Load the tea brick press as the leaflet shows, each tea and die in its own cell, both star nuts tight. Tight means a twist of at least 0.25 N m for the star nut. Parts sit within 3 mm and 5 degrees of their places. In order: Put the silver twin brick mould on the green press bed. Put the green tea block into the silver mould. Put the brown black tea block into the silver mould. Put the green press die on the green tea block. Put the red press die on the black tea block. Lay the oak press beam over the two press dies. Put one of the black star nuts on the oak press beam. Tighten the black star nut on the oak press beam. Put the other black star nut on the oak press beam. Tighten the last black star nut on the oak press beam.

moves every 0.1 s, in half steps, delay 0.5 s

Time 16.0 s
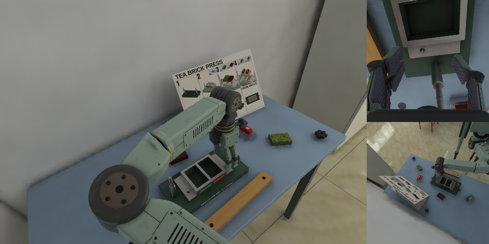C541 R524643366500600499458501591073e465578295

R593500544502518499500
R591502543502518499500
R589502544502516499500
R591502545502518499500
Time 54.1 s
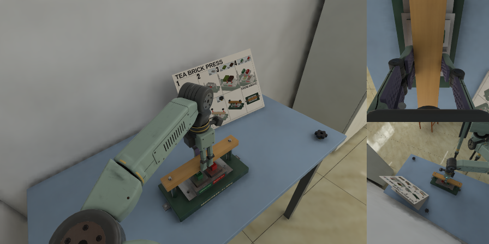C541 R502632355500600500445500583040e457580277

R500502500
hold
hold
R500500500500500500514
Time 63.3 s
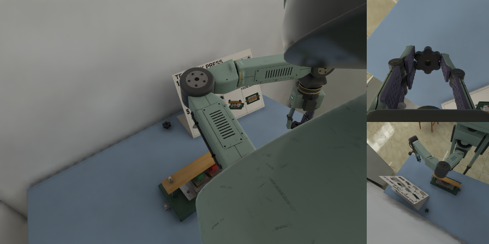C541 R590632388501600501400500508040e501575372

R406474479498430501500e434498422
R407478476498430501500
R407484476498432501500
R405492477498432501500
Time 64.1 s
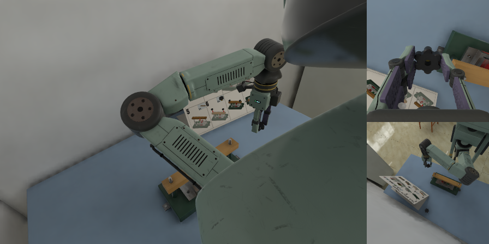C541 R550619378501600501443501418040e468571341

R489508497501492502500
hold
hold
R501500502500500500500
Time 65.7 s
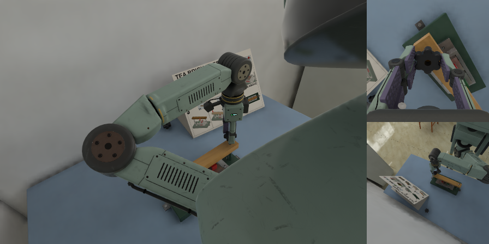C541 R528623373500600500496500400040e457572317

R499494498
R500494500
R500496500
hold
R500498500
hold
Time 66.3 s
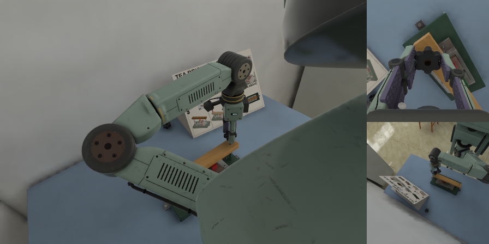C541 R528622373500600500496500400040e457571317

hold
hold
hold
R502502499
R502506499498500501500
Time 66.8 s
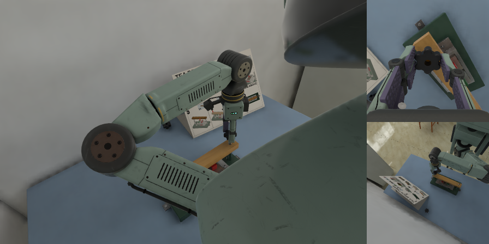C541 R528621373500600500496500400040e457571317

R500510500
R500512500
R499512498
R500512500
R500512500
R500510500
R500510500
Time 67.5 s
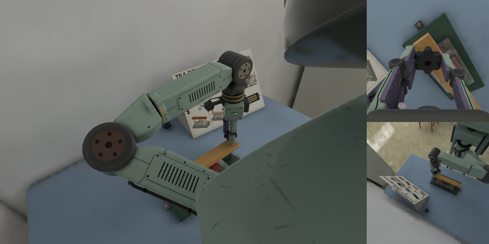C541 R528622373500600499496499400040e458571317

R500510500
R502510499
R500500500
hold
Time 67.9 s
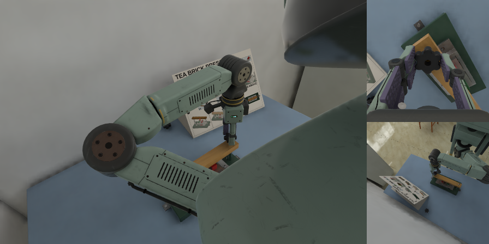C541 R528625373500600499496499400040e457572317

hold
hold
hold
hold
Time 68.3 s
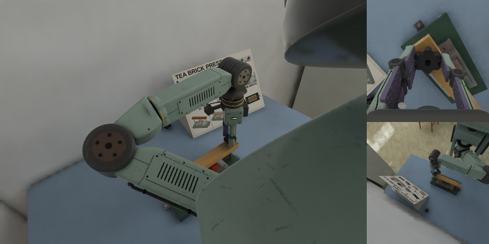C541 R528626373500600500496500400040e457572318

R502500499500544500500
R502500499500590500500
R502500499499610498500
R502500499499612498500e493536517
R502500499500608500500e497518509
R502500499500610500500e499508504
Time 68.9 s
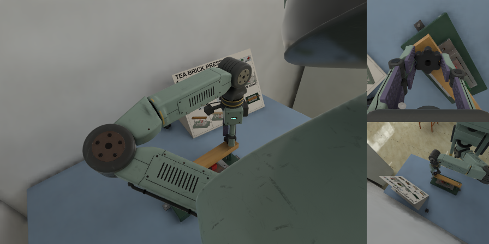C541 R528626373500600500493500400040e457572317

R502500499499610498500e500502500
R502500499499610498500e498508501
R502500499500610500500e503500503
R502500499498610501500e501490497
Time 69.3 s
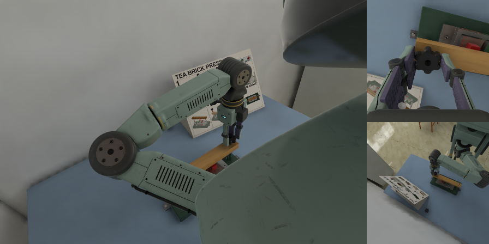C541 R528626373500600500423500436040e455581322

R502500499498612501500e501498502
R502500499500612500500e503498501
R504500499500610500500e501502504
R504500499498610501500e502500506
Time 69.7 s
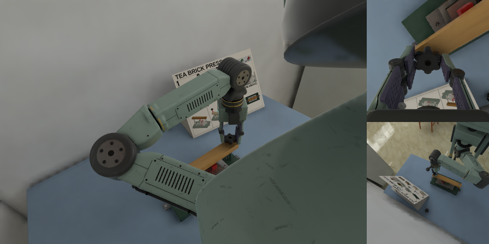C541 R528626373500600500401500511040e455583322

R504500499498610501500e503494503
R504500499500610500500e501504504
R504500499499610498500e500500500
R504500499497612499500e501490497
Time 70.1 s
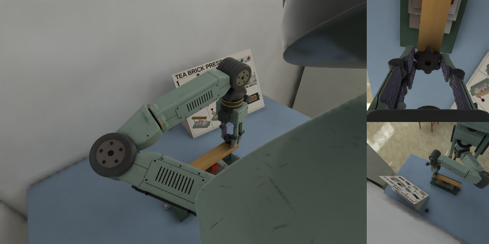C541 R528626373500600500441500581040e455582322

R504500499499612498500e503498501
R504500499499612498500e503500501
R504500499498610501500e502500506
R503500497498610501500e501502504
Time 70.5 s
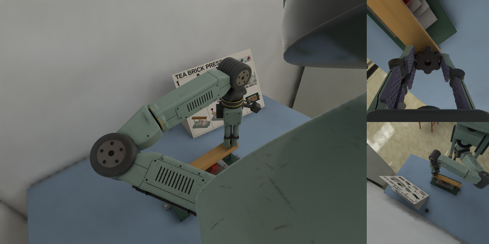C541 R528627373500600500518500598040e455583322

R503500497498612501500e501500502
R503500497498612501500e499504504
R503500497498612501500
R503500497498602501500
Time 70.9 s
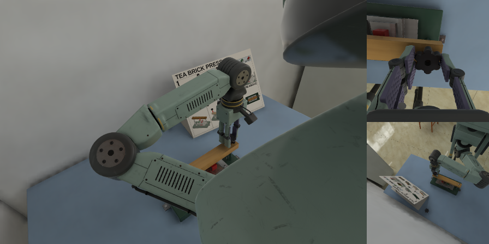C541 R528627373500600500584500554040e455582322

R501500497498566501500
R501500497500526500511
hold
R501500497498500501500
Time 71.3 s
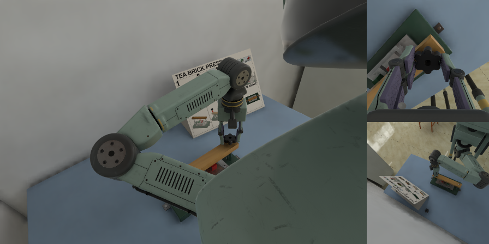C541 R528627373500600500597500475040e455583322

hold
hold
hold
R500500500500454500500e502470485
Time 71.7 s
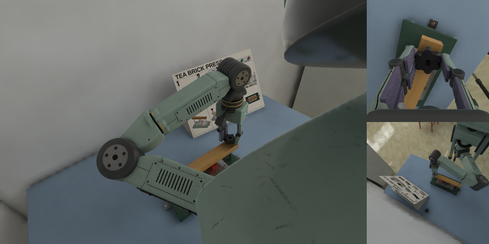C541 R528627373500600500579500439042e454590326

R500500500500406500500
R500498500500390500500
R500498500500390500500e509438468
R500500500500388500500
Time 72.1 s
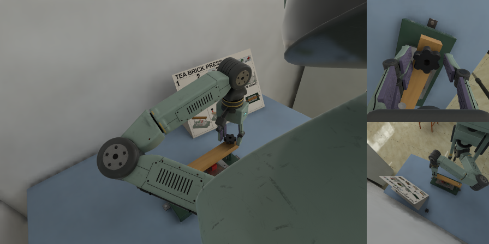C541 R528627373500600499580500440051e455590326

R500500500502386499500e507468481
R500500500502388499500e503488491
R500500500500388500500e501494496
R500500500500388500500e499504503
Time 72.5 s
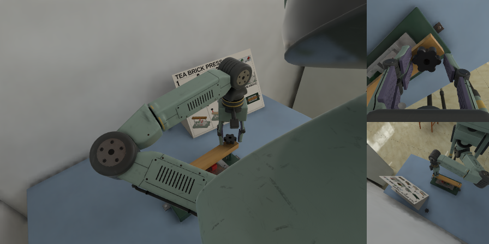C541 R528627373500600499600500499051e455582322

R500500500500386500500e500500500
R500500500500386500500e499498498
R500500500500388500500e499506503
R500500500500390500500e499498498
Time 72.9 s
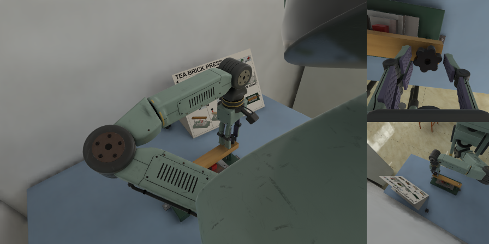C541 R528627373500600500567500574051e457573318

R500500500500386500500e501496497
R500500500500388500500e499506503
R500500500500390500500e502498499
R501500502500390500500e501494497
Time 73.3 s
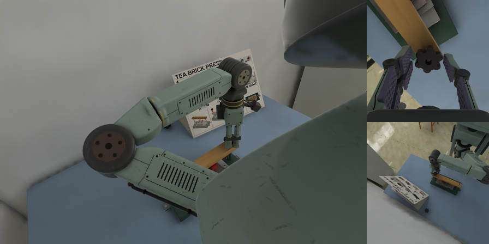C541 R528627373500600499490501599051e457572317

R500500500501386502500e499504503
R500500500501388502500e497508505
R500500500500396500480e500500500
R500500500500434500500
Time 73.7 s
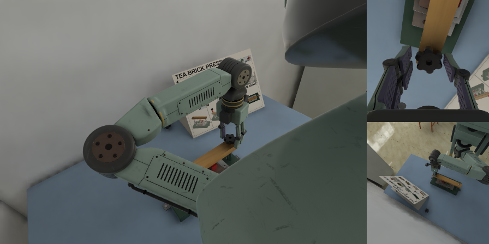C541 R528627373500600499419501559051e457573318

hold
hold
R502500499500508500500
R502500499500548500500
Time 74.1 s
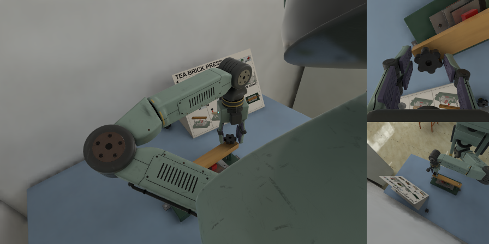C541 R528627373500600500402500480051e457573318

R502500499499588498500
R503500501499610498500
R503500501499612498500e493538519
R503500501499616498500e497522511
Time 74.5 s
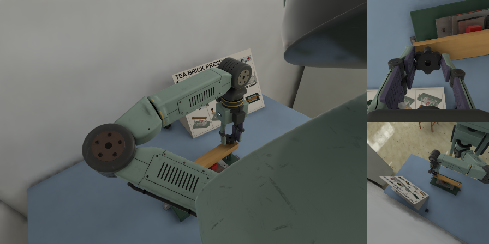C541 R528627373499600499408499461040e457572317

R503500501499616498500e500510506
R503500501499616498500e501504504
R504500501499614498500e500500500
R504500501499616498500e500500500
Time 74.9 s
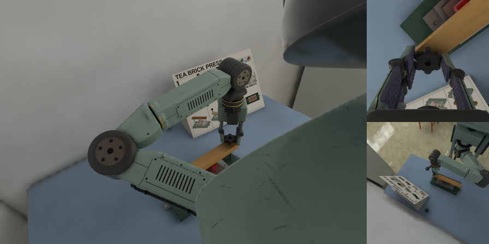C541 R528627373499600500403499523040e455580321

R504500499497614499500e500498500
R504500499497614499500e500506506
R504500499497614499500e501500504
R504500499498612501500e499504504
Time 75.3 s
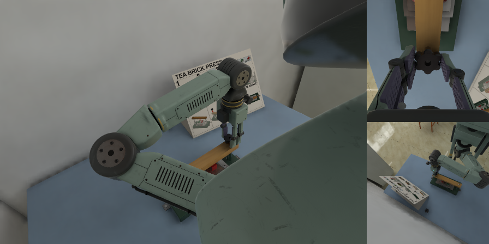C541 R528627373499600500453500588040e455582322

R504500499498614501500e502502506
R504500499498614501500e502490499
R503500497498614501500e503496503
R503500497498616501500e501500502
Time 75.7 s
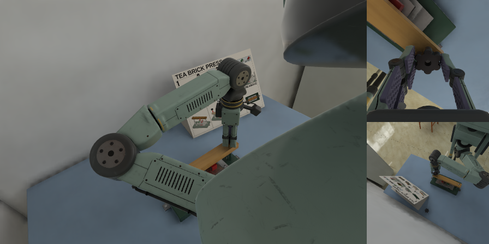C541 R528627373500600500534500594040e455583322

R503500497498614501500e504498505
R503500497498616501500e500508508
R503500497498610501500
R501500497498570501500
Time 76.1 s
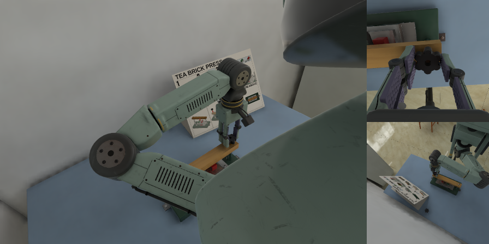C541 R528627373500600501592500538040e455582322

R501500497498524501511e502502506
hold
hold
hold
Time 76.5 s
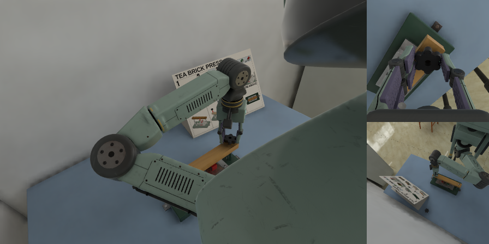C541 R528627373500600500590500457040e455584322

R500500500
hold
hold
R500500500500454500500
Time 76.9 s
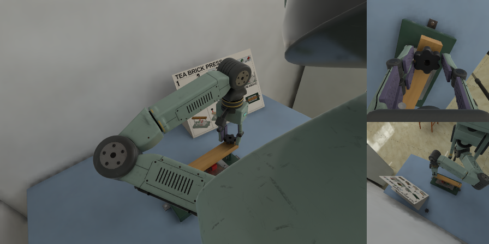C541 R528627373500600500580500440047e454587324

R500500500501408502500
R500500500501390502500
R500500500500390500500e511440467
R500500500502390499500e509456474
R500498500502388499500e503484489
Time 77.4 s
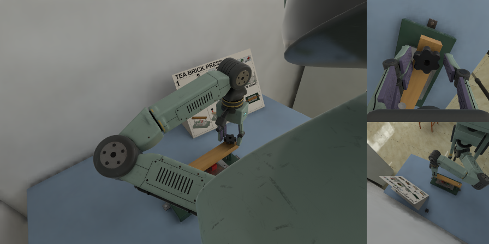C541 R528627373500600499582499443051e455586324

R500500500499390498500e499502498
R498500501499386498500e497504499
R500500500500388500500e499500498
R500500500500390500500e500500500
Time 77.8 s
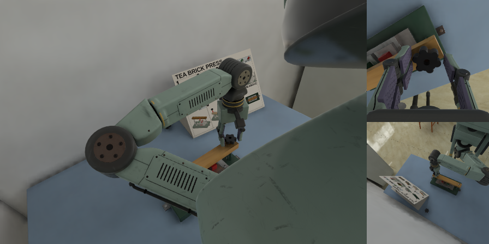C541 R528627373499600499598501521051e456575319

R500500500500388500500e500500500
R500500500500388500500e500500500
R500500500501388502500e500500500
R500500500501390502500e500500500
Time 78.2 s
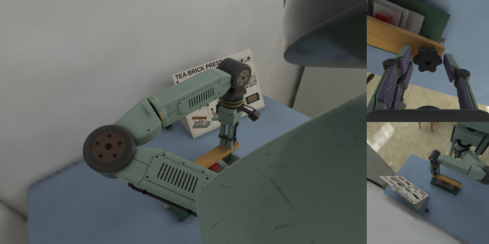C541 R528627373500600499550500587051e457573318

R500500500500388500500e500500500
R500500500500388500500e500500500
R500500500500388500500e497508503
R500500500500388500500e500500500
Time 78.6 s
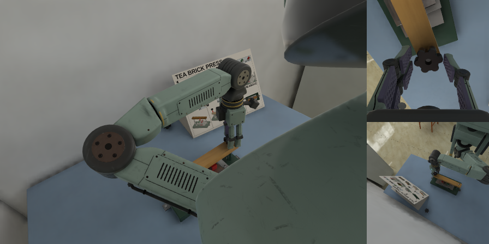C541 R528627373500600500469501595051e457573317

R500500500500388500500e501496497
R500500500500394500480e497508503
R500500500500434500500e496516508
R500500500500476500500
